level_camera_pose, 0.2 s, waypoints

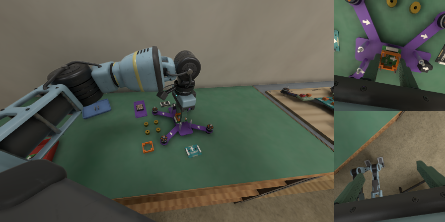R 394 179 21, 0 100 0, 95 0 -33, 110. L 58 338 329, 0 100 -1, -27 1 96, 37. Base. Head 19 44. Camera 385, 0 69 72, 100 0 0
R599545255500600500595500467110 L514584332500600499473501596037 B500500500 E500500

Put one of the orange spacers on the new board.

L514586332500600499473501596035
